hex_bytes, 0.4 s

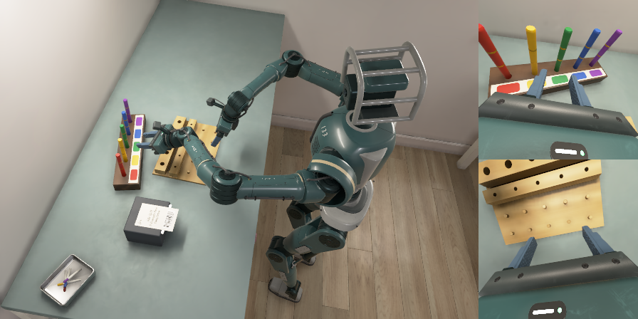R -8 1117 967, -34 94 7, 18 -1 98, 90. L -281 1098 904, -84 47 28, 32 0 95, 44. Base. Camera 1219, 6 80 60, 100 -7 0

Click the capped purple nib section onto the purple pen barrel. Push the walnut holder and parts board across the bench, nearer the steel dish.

7078015B48008008002F98E27F450D7FE8137FD99C800800800
